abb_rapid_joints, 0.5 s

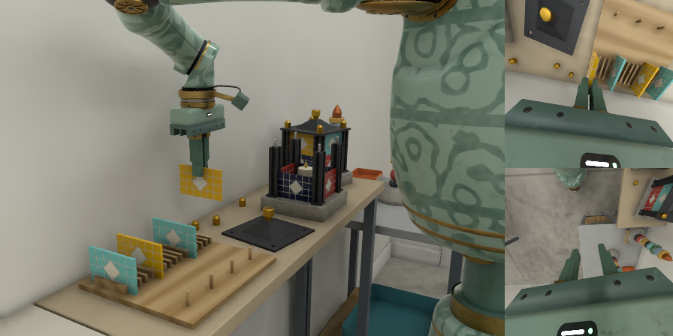R joints 106 74 -84 119 -125 131 -129, 361 -347 372, 1 0 -100, 78 62 1, 34. L joints 95 62 -113 108 -119 82 -128, 411 327 152, 0 -1 -100, -47 88 0, 5. Torso joints 451. Base. Camera -383 701 379, 82 -51 -25, -53 -85 0
T_ROB_R: MoveAbsJ [105.8,73.5,-83.5,119.3,-125.5,131.1,-129.0], vmax, fine, tool0;
T_ROB_R: g_MoveTo 34.4;
T_ROB_L: MoveAbsJ [94.8,62.0,-113.4,108.2,-119.2,81.8,-128.2], vmax, fine, tool0;
T_ROB_L: g_MoveTo 4.8;
Set_torso [450.9];
Set_base [0.0,0.0,0.0];

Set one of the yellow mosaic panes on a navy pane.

T_ROB_L: MoveAbsJ [97.9,46.2,-108.0,106.2,-116.5,89.6,-118.9], vmax, fine, tool0;
T_ROB_L: g_MoveTo 0.0;
Set_base [0.0,0.2,0.0];
